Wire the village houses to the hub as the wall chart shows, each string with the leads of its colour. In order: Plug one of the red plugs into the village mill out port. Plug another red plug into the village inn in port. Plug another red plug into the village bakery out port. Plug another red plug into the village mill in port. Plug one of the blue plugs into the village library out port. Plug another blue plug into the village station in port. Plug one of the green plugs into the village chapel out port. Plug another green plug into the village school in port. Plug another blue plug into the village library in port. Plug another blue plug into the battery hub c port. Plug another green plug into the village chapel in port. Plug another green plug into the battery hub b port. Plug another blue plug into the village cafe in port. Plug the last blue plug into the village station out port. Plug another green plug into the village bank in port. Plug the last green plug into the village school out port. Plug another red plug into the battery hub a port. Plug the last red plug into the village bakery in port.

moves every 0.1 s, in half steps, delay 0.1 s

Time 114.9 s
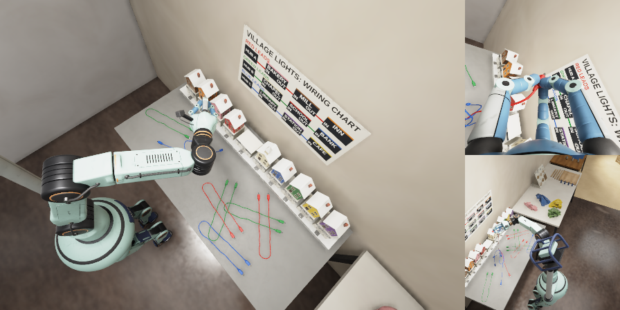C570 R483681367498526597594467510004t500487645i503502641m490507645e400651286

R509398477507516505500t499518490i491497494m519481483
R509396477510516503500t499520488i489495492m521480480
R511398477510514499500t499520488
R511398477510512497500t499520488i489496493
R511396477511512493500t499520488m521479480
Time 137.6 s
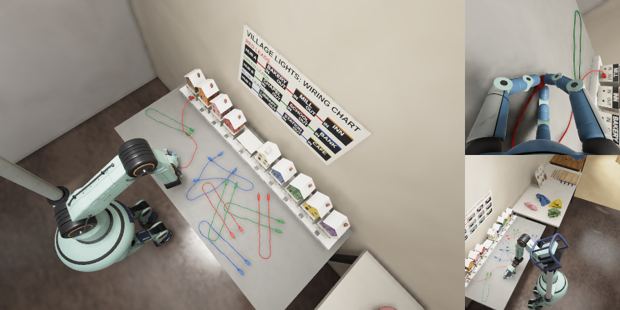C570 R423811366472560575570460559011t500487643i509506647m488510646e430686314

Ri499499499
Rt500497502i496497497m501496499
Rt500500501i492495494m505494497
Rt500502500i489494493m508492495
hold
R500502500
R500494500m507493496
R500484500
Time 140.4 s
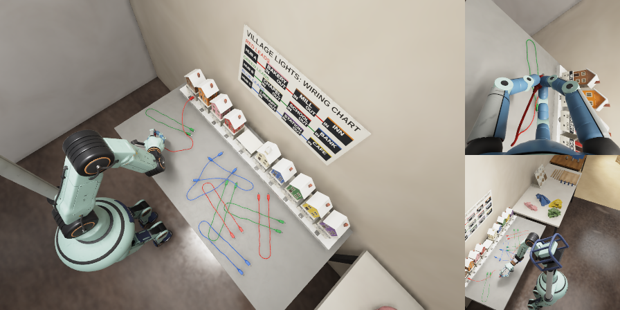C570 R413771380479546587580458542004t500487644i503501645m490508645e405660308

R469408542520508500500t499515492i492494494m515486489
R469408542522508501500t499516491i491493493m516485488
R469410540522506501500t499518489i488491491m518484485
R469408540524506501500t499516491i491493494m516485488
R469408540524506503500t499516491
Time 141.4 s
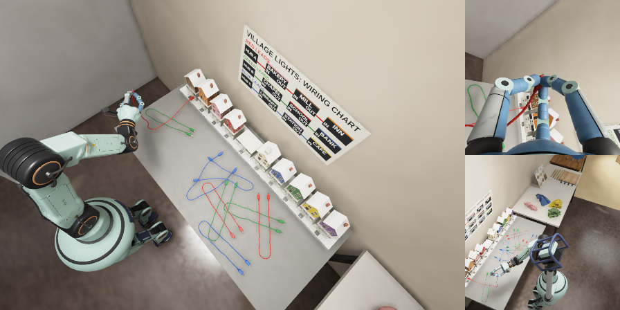C570 R399725403493510599588453511003t500487644i503501645m490507645e380647296

R535538528498522514500t499515491i495495496m515485488
R547564528494524513500t499515491
R553578527491526511500t499517490i492493495m517483486
R557584525487528508500t499520488i489492492m520482483
R557586525485530506500t499521486i487490490m522480481
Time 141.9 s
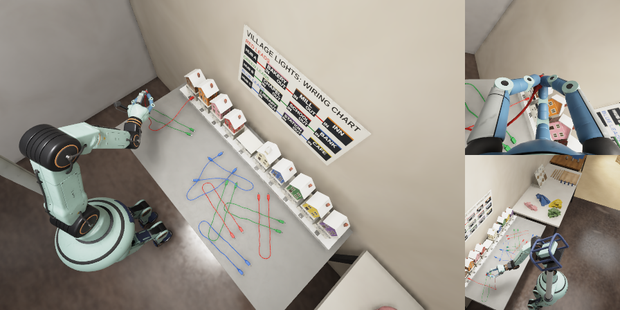C570 R410739411513515598593463493004t500487644i504501645m490508645e385652308

R557584525485530504500t499521486i487490491
R557586525484530502500t498522486i488491491
R557586525484530500500t498521487i489491492
R557586525482530498500t498520487m522480480
R557586527482530498500t498520487
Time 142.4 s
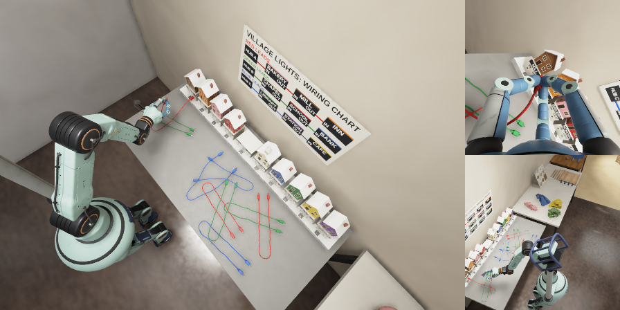C570 R427763418538528588589463474003t500488644i503501645m490508645e391664325

R557586527482530498500t498521486
R557584527482528498500t498521486i490492492
R557584527482528500500t498521487i490492493
R559582527484528500500t498521487
R557572529488526501500t498520487i491492493m523479480
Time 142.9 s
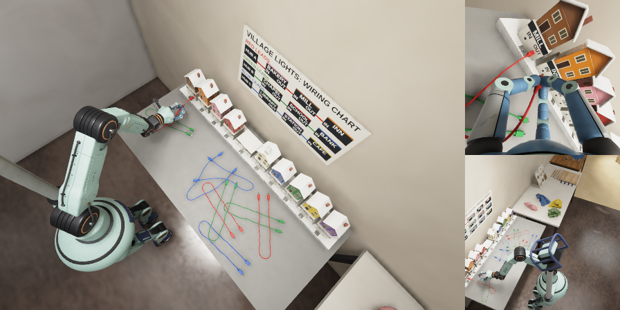C570 R443786425559541570579456458003t500488643i503501645m490508645e394681341

R553562529492522501500t498521487
R545546528496516501500t498521487i491492494
R537532523500510500500t498521487
R526516517502506500500t498521487
R517506512502504498500t498518489i493494495m519480482
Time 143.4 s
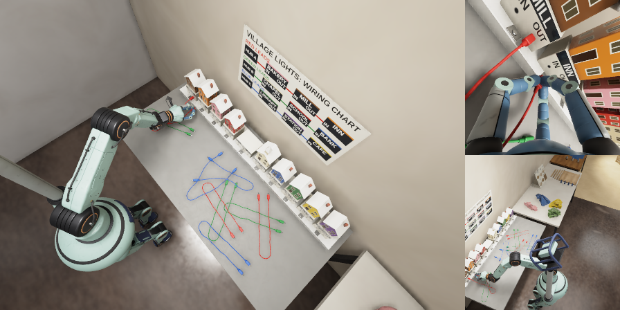C570 R455800432569544558572455448003t500488644i503501645m490508645e397697350

R509500507t499516491i494495496m517481485
Rt499514492i495496497m514482487
Rt499516491
Rt499516491
Rt499516491m515482487
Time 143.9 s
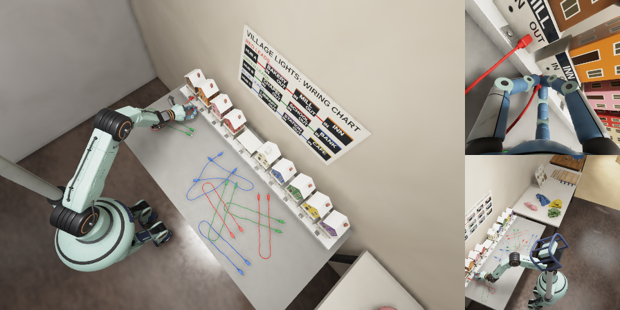C570 R457800433570543557571454447004t500487644i504501645m489507645e398700351

Rt499516491
Rt499516491
Rt499516490
Rt499516490
Rt499516490
R502500502t499516491
R509500505t499516491
R515498508500502500500t499516491
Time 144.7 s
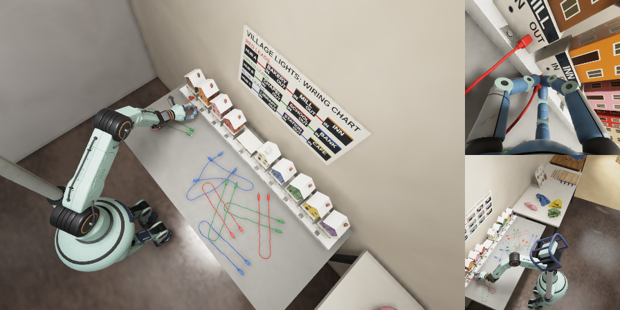C570 R457800433570543557571454447004t500487644i504501645m489507645e398700351

R513498508t499516491
R509498507t499516491
R507500507t499516491
R507500507t499516490m515482486
R507500505t499516490
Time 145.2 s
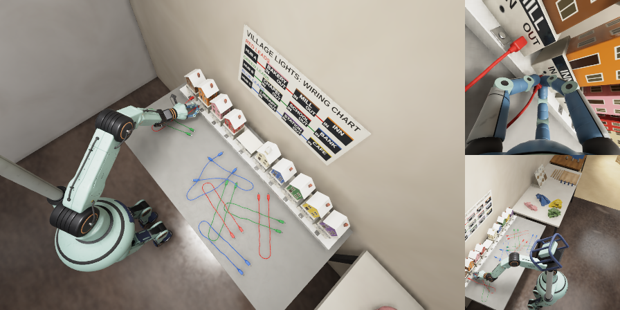C570 R460800435571543556571454446004t500487644i504501645m489507645e399701351

R507500505t499516491
R507502507t499517490i495496496m516481485
R509504507t499519489i493495495m519480483
R511504509t499521487i490493493m521479480
R513504510t499522486i489492493m523478479
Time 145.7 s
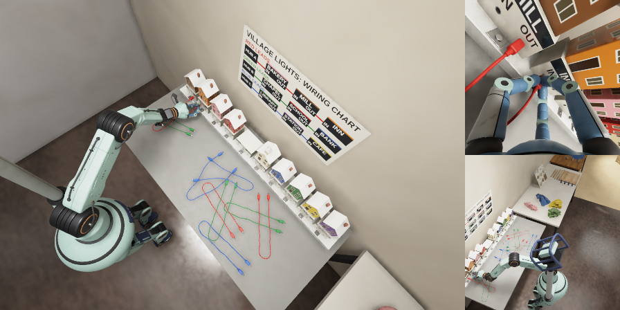C570 R461800436571543556571454446004t500487644i504501645m489507645e400702352

R513504510t499521487
R515506512t498520487i490493493m521479480
R515506512t498520488i491493494
Rt498520488
Rt500517491i477488480m524486482
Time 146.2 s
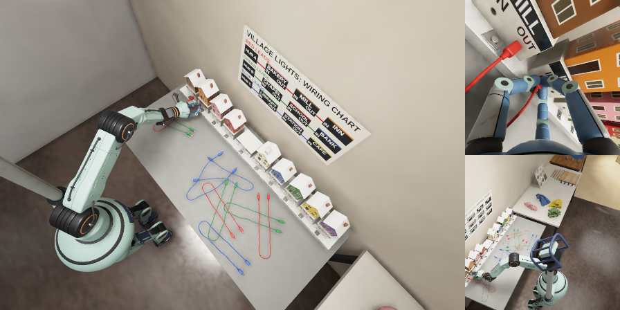C570 R463799437571543556571454446003t500487643i503501645m489507645e400703352

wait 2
Rt500509496i488493492m513492493
R505506505t500500499i500500501m500499500
R504506502t500498500i502501500m498501500
R502504502t500496500i504502500m497501500
R500498500t500489501i515508501m492504500
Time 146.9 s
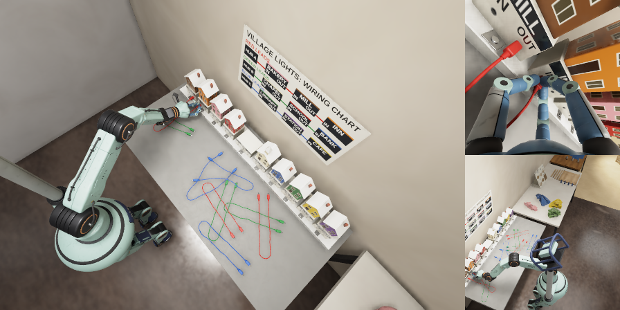C570 R463800437571543557571454446006t500486644i503502645m488509646e400703352

R497490496t500486502i521512502m490504501
R491476489500502500500t500491502i517510502
R488470480t500499502i508505501m496501501
R496470465498508500500t500502501
R507476446498514502500
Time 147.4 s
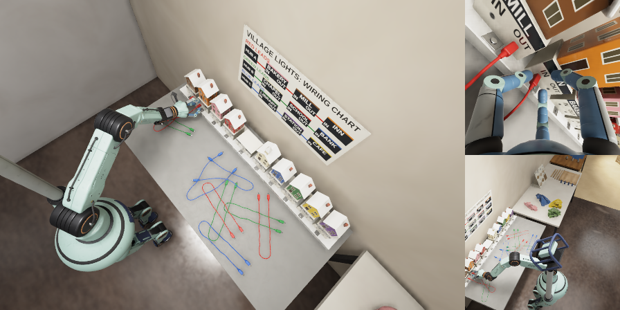C570 R461795435571543556570454446036t500474646i522512646m478513646e399698350

R515484425498522502500
R523490410498526502500
R528492403498530504500
R528492403500530504500
R528492403500530504500
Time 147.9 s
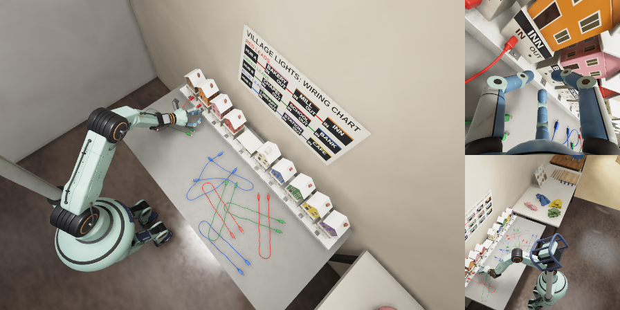C570 R466791414579545540560455434034t500475647i522512646m478513647e399689345

R528492401498530504500
R528494401498530504500
R528496401498532504500
R530500401500532502500
R530504401500530502500
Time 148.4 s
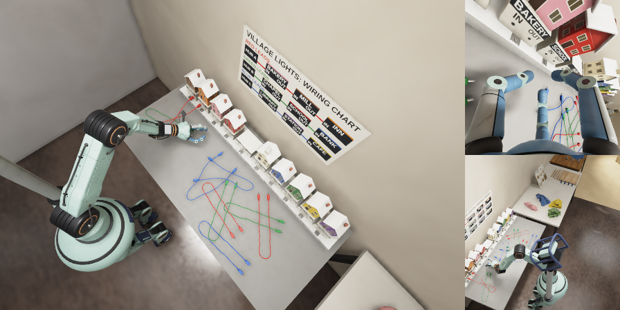C570 R474789387586548518541456420034t500475647i522512646m478513647e402682338

R528506403500530504500
R528506403500530504500
R528508403498530504500
R530508403500530504500
R530508403500530504500
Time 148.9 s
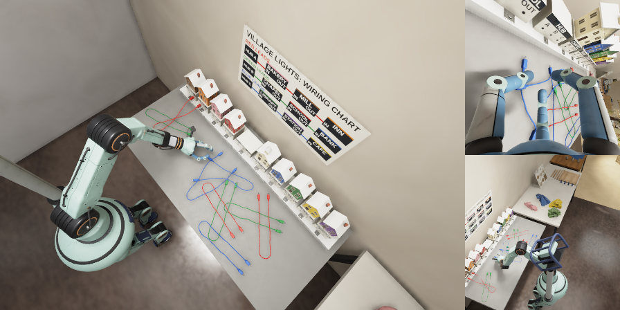C570 R482790360586551494520457412034t500475647i522512646m478513647e408679332

R528508405500530504500
R528506403500530502500
R530506403502530502500
R530508403501530504500
R530508403501528504500
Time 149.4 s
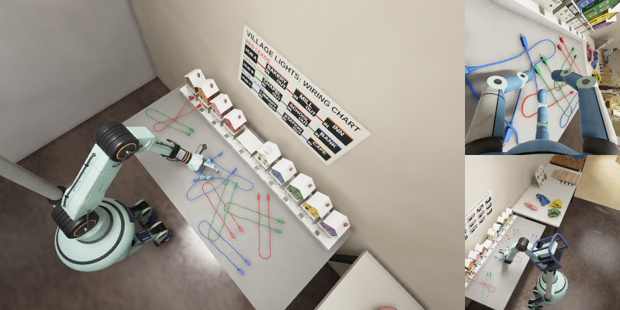C570 R490792332579554472496458409034t500475647i522512646m478513647e415679324

R528506403502528502500
R528506403502530502500
R530506403502530502500
R530506403502528502500
R530508403501528504500
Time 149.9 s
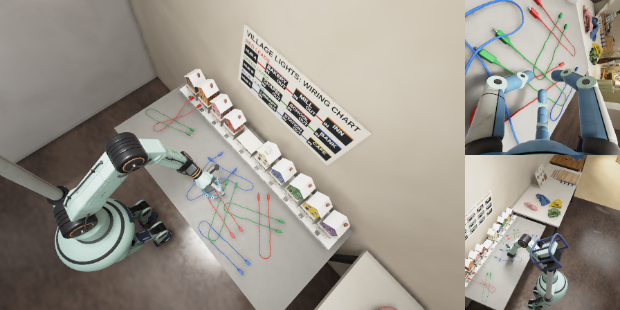C570 R498794305567557453473459413034t500475647i522512646m478513647e424679315

R530508403501528504500
R530508403502528502500
R530508407502528500500
R528516419502522500500
R524524432500516502500
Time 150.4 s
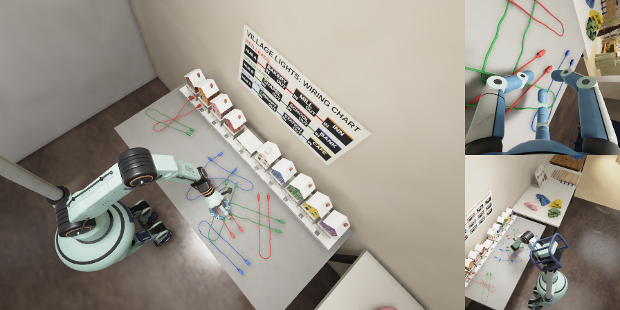C570 R506797278551560438452460422034t500475647i522512646m478513647e433683304

R517522458500510500500
R509516479
R505510491500500500500
R505508495
R502506496
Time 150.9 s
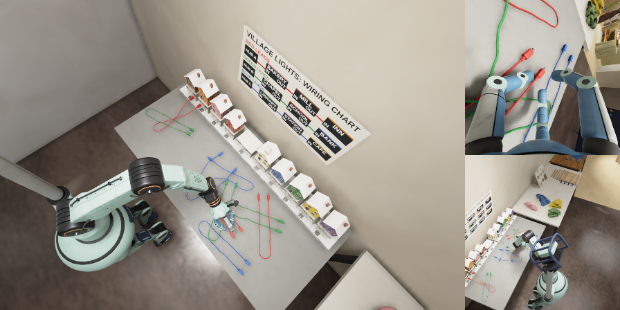C570 R510802267546560434446460426034t500475647i522512646m478513647e438688299

hold
hold
hold
hold
R502514482500502500500
R504528464500504500500
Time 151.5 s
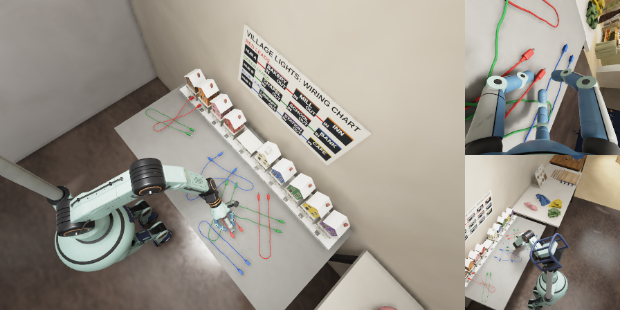C570 R510803266546560434446460426034t500475647i522512646m478513647e439689299

R511532463
R513524473
R510520483t500504499i496498499m505497498
R505516493t500504500i497498500m504498500
R502512496i497498500
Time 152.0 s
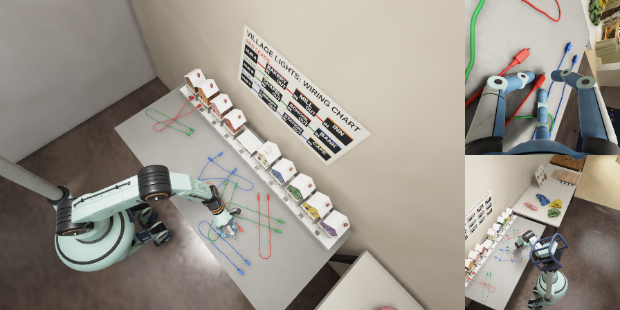C570 R513810259544560434445460427030t500478646i521512646m480512646e443694295

R500510498i499500500m500499500
R498510498t500502500i494497498m504496498
R498510498t500505498i490495496m508493496
R498510498t500505498i490494496m509493496
Rt500503499i493496497
